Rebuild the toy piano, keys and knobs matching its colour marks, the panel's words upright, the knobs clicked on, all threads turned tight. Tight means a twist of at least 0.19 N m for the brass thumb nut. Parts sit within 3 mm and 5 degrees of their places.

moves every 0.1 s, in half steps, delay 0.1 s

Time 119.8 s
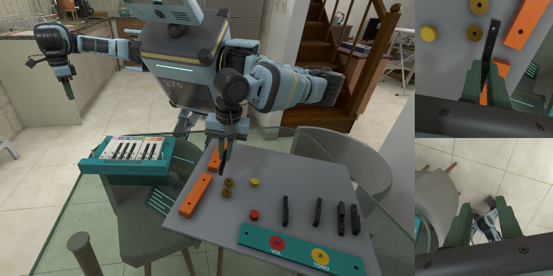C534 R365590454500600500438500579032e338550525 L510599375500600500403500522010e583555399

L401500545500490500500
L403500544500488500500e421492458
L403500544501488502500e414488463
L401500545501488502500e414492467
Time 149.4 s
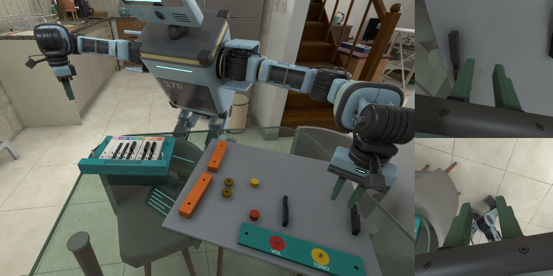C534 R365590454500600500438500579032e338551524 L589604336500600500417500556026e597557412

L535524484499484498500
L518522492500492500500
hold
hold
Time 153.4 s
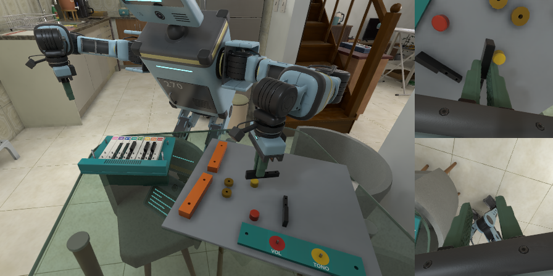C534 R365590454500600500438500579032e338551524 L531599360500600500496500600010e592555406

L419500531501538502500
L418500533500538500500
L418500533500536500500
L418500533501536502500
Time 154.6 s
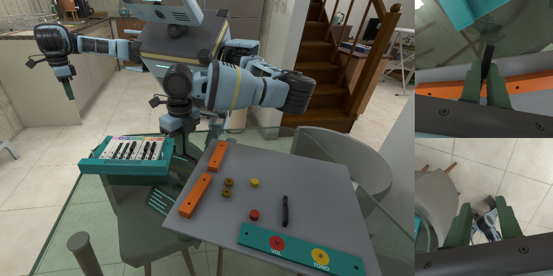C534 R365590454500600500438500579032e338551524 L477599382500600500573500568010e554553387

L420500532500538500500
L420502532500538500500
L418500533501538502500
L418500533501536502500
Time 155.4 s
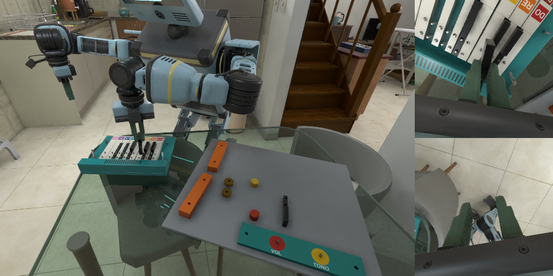C534 R365590454500600500438500579032e338551524 L444599396500600500598500521010e518553387

L437520525501530502500e442500515
L456530519501520502500e459508511
L478530509498510501500
L490522503
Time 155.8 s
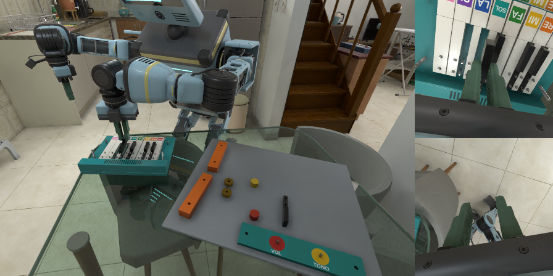C534 R365590454500600500438500579032e338551524 L432604401499600500600501502010e509555390

hold
L500500500
hold
hold
L500504500503502497500
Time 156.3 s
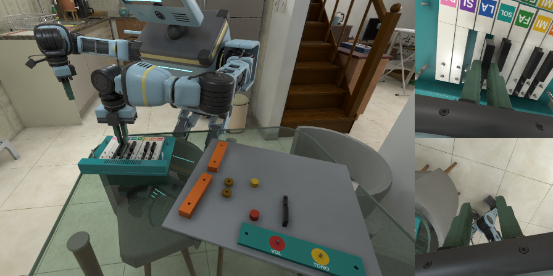C534 R365590454500600500438500579032e338551524 L431606402499600500600501501010e508556390

L502508499504502494500
L500510500
L500512500501500497500
L500516500
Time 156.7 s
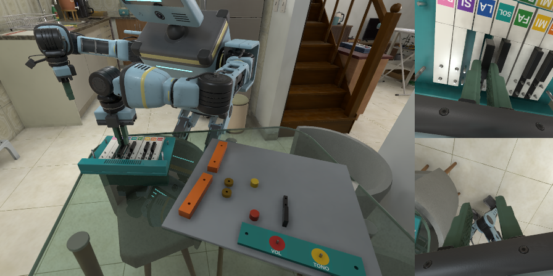C534 R365590454500600500438500579032e338551524 L432608401502600502600498500010e507557390

L500516500
L500510500
hold
hold
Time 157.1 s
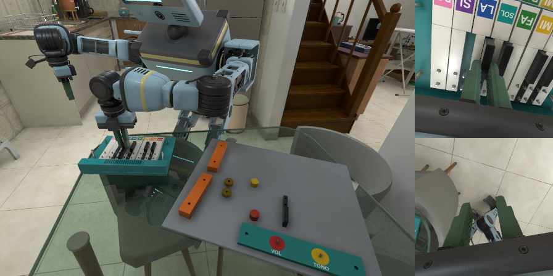C534 R365590454500600500438500579032e338551524 L432610401502600502600498500010e507558390

hold
L500504500498500501500
L501510502494500500500
L501512502
L498510501
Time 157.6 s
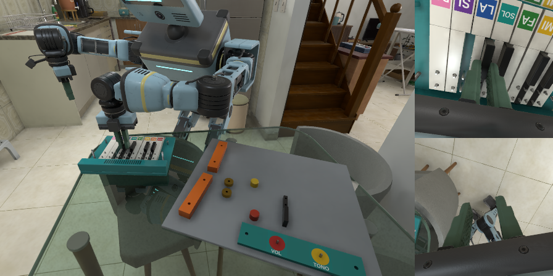C534 R365590454500600500438500579032e338551524 L432612402502600499600498501010e507558390

L500506500
L500502500
hold
hold
L500500500500500500504
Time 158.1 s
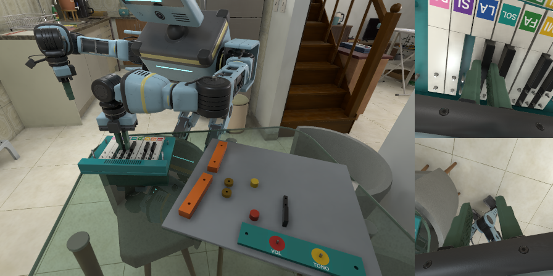C534 R365590454500600500438500579032e338551524 L432613402502600499600498501010e507559390

hold
L500498500
L500482500
L502464499500498500500
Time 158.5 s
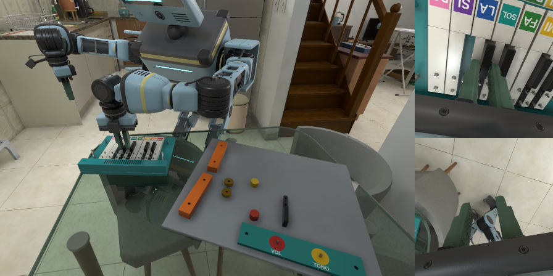C534 R365590454500600500438500579032e338551524 L432611402502600499600498501014e507558390

L518458492500488500500
L536462482500478500512
L547474476501470502500
L554488472500464500500
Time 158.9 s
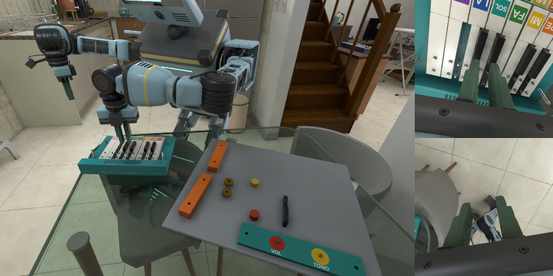C534 R365590454500600500438500579032e338551524 L437604399502600499599498512023e514554388

L558498471500462500500
L556500471498462501500
L556500473498462501500
L556500473500464500500
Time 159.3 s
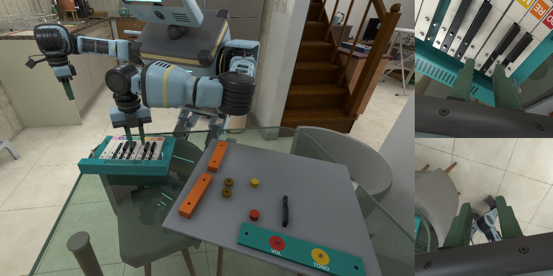C534 R365590454500600500438500579032e338551524 L449603392501600499592499540026e527555385

L556500471500464500500
L556500471499462498500
L556500471500462500500
L556500473500464500500e556494503
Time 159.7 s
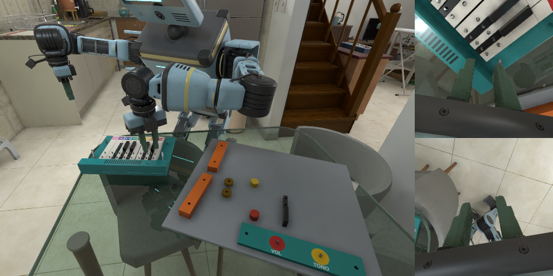C534 R365590454500600500438500579032e338551524 L461603386502600499577499564026e539555385

L556500471500464500500
L554500472500462500500
L556500471500462500500
L556500473497464499500
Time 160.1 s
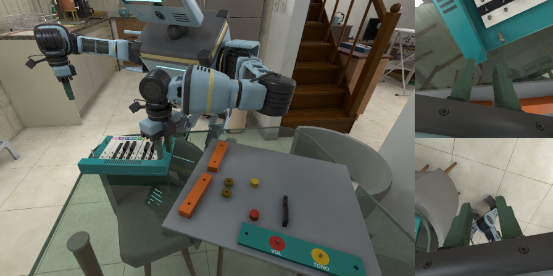C534 R365590454500600500438500579032e338551524 L474603380501600500555499583026e551555386

L556500473497464499500
L556500471500462500500
L556500471500462500500
L556500471500464500500
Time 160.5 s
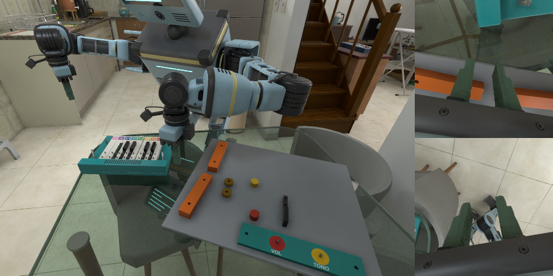C534 R365590454500600500438500579032e338551524 L488603373501600500526500597026e562555389

L556500471500464500500
L556500471500462500500e542492518
L556500471500462500500e540494519
L556500471498464501500
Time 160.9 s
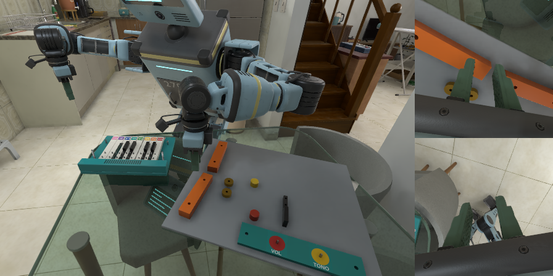C534 R365589453500600500438500579032e338550524 L498603367501600500501500600026e572555393

L556502473500464500500
L556500473500464500500
L556500473500462500500
L554500472499462498500
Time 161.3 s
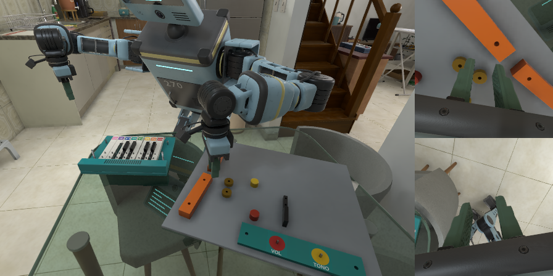C534 R365590454500600500438500579032e338550524 L511603361500600500473500596026e579556397

L554500472499464498500
L556500471498464501500
L558500471498462501500
L556500471500462500500
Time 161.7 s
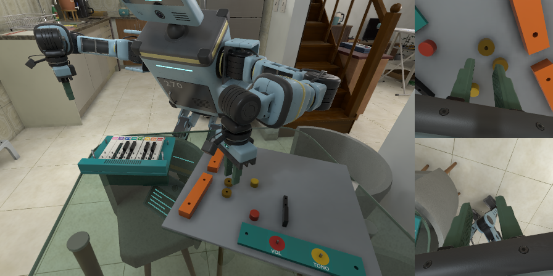C534 R365590454500600500438500579032e338550524 L523603354500600500447500585026e585556401

L556500471500464500500
L556500471500464500500
L556500473500462500500
L555500474500462500500
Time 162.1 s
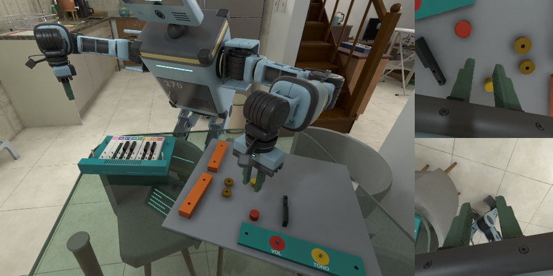C534 R365590454500600500438500579032e338550525 L535603348500600500425500567026e589556404

L554500472499464498500e512494511
L552502472499466498500e509492508
L551506475500468500500
L546512479500470500500
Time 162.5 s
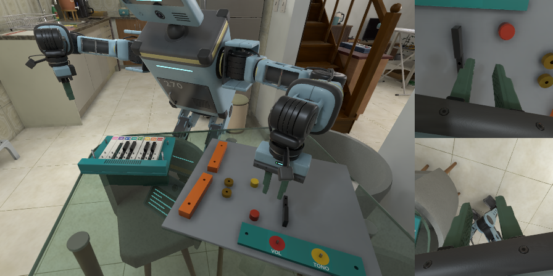C534 R365590454500600500438500579032e338551524 L548604341500600501409500541026e591556405

L532522483498478501500
L520526489497486499500
L509518495499494498500
hold
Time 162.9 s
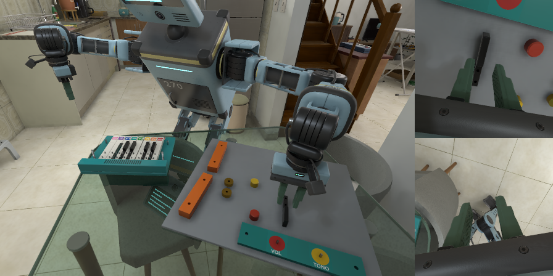C534 R365590454500600500438500579032e338551524 L554608338500600500404500530026e591557406

L500500500
hold
L500502500
L500514500
L502526499500502500500
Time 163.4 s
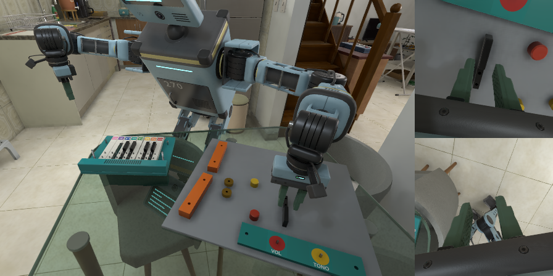C534 R365590454500600500438500579032e338551524 L554610338500600500405500530026e591557406

L502530499
L501526502
L500516500
hold
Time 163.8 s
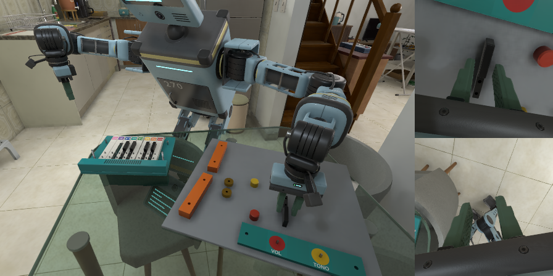C534 R365590454500600500438500579032e338551524 L554615338500600500405500531026e591559406

L500500500
L500500500500500500482
hold
hold
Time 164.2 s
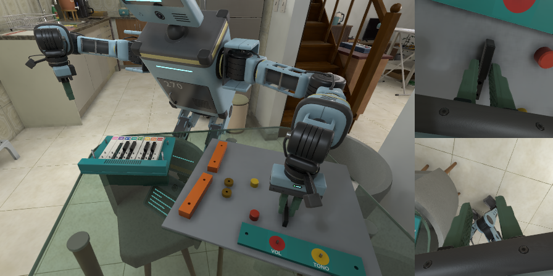C534 R365590454500600500438500579032e338551524 L554615338500600500405500531010e591559406

hold
hold
L500500500500500500497
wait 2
L500480500
L498458501500502500500
L485438507500508500500
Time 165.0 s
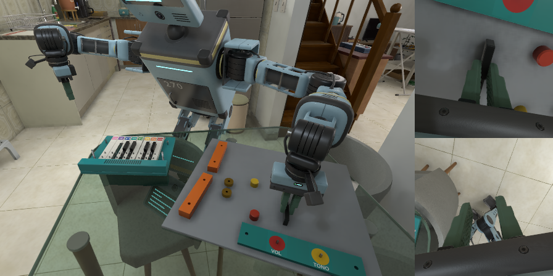C534 R365590454500600500438500579032e338551524 L554610338500600500405500531010e591558406

L473430513501516502500
L456448521501526502500
L445472526500534500500
L440490528502538499500
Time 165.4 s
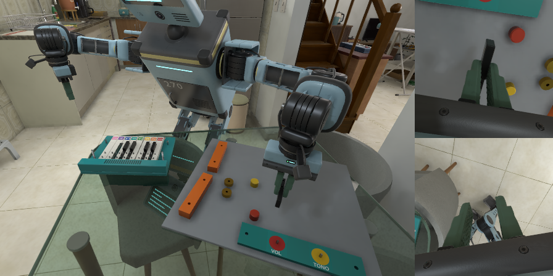C534 R365590454500600500438500579032e338551524 L545599343500600500412500548010e590555405

L440496528500538500500e489492491
L440500528500538500500
L440500528501538502500
L442502529503538501500
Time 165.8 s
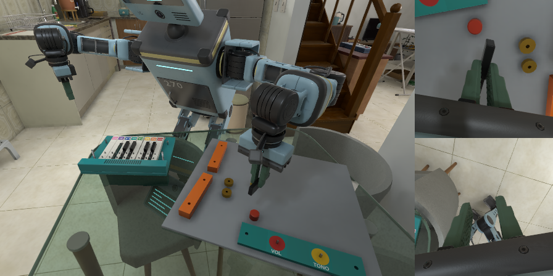C534 R365590454500600500438500579032e338550524 L532599349500600500430500571010e587555402

L440500528500538500500
L440500528500536500500
L440500528501536502500
L440500528501538502500
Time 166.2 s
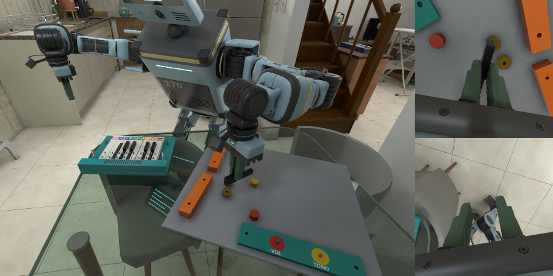C534 R365590454500600500438500579032e338550524 L519599356500600500453500588010e582555399

L440500528500538500500e474492483
L440500530500536500500
L440498530501536502500
L440500528501538502500
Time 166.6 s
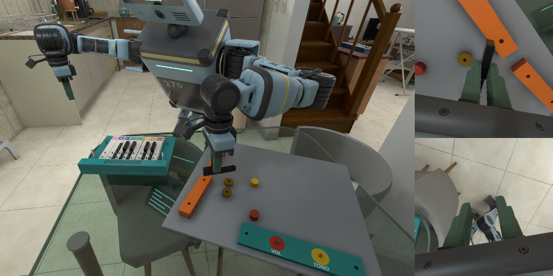C534 R365590454500600500438500579032e338550524 L504599363499600500484500599010e575554395

L442502527500538500500
L440500528500538500500
L440500528500538500500
L440500528500538500500
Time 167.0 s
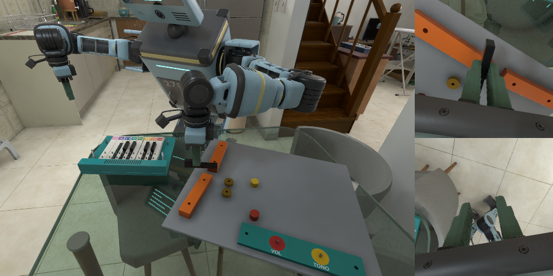C534 R365590454500600500438500579032e338550524 L491599369500600500513500599010e566554390

L442500527500536500500e457492485
L442500529501536502500
L440498530501538502500
L438498529500538500500
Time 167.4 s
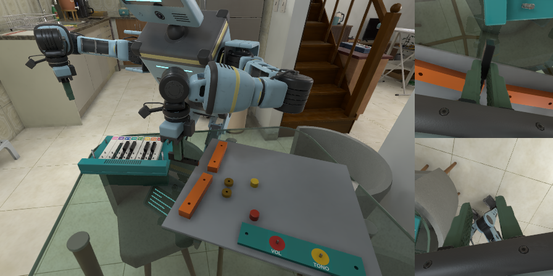C534 R365590454500600500438500579032e338551524 L479599375499600500537500593010e556553387

L440500528500538500500
L440502528501536502500
L440502528501536502500
L442500527500538500500
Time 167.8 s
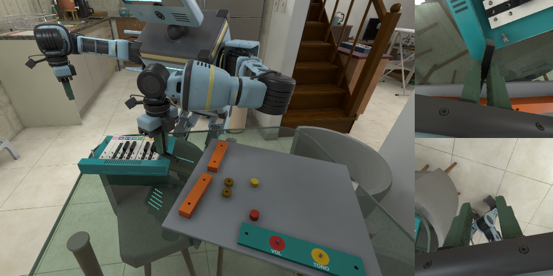C534 R365590454500600500438500579032e338551524 L466599382499600500562500578010e543554385

L442500527500538500500
L440500530498538501500e443494500
L440500530498538501500e442492502
L440498528501536502500e441492505
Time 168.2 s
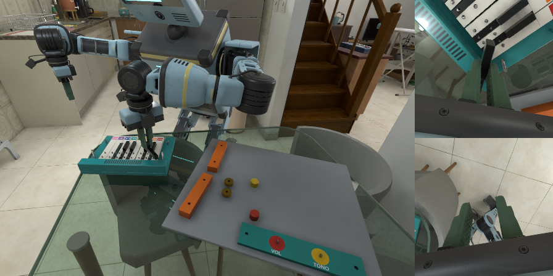C534 R365589454500600500438500579032e338551524 L451599389499600500584501554010e530553385

L440500528501536502500e441498507
L440500528500538500500
L440500528500538500500
L442502527500536500500
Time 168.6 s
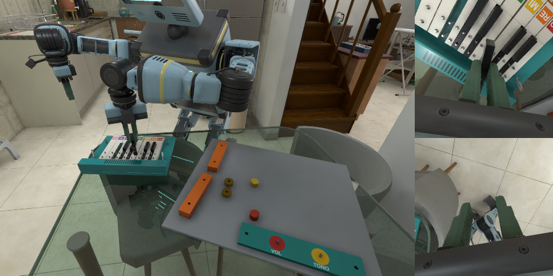C534 R365590454500600500438500579032e338551524 L438599395499600500596501528010e517552387

L444504529498536501500
L447512526499534503500
L452518522501530502500
L467528515500520500500
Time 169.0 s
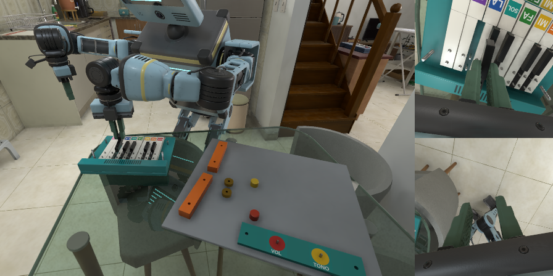C534 R365590454500600500438500579032e338551524 L428601400499600500600501506010e505554391

L482532508500512500500
L493522504
hold
hold
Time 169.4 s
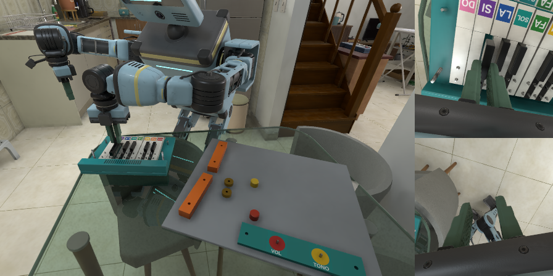C534 R365590454500600500438500579032e338551524 L426606402499600500600501501010e503556392

L500500500
hold
L500506500
L500510500502502499500
L500512500
L500510500502500499500
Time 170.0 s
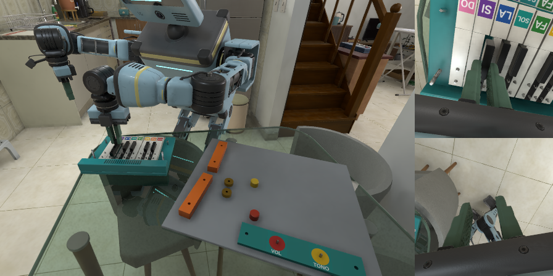C534 R365590454500600500438500579032e338551524 L426607402499600501600501500010e503557392

L500514500
L498516501
hold
L500502500
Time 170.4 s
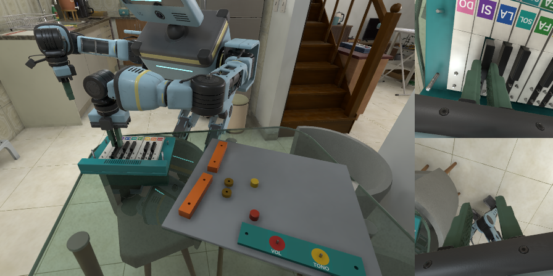C534 R365590454500600500438500579032e338551524 L425610402499600502600501500010e503559392

hold
hold
L500506500498500501500
L500510500496500499500
L500512500496500499500
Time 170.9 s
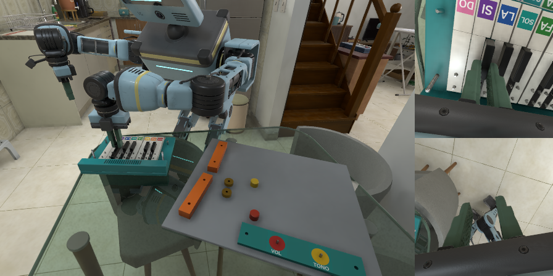C534 R365590454500600500438500579032e338551524 L425611402499600501600501500010e503559392

L500510500
L500508500
hold
L500500500
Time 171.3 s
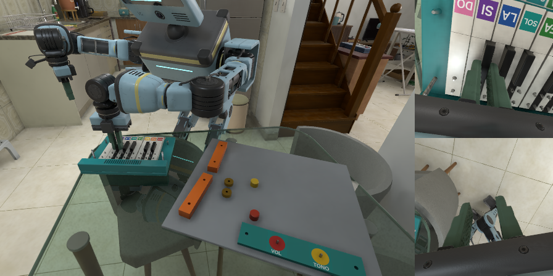C534 R365590454500600500438500579032e338551524 L425613402499600499600501500010e502560392

hold
L500498500500500500504
hold
L500498500
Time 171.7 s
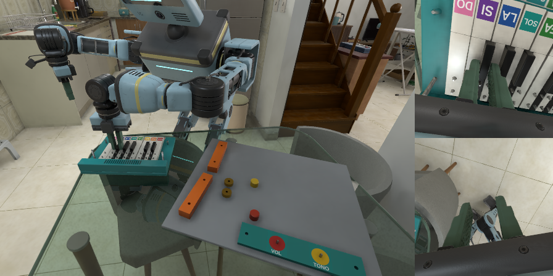C534 R365590454500600500438500579032e338551524 L425613402499600499600501500014e502560392

L500484500
L504466501
L529458499500504500500
L558460498500506500534
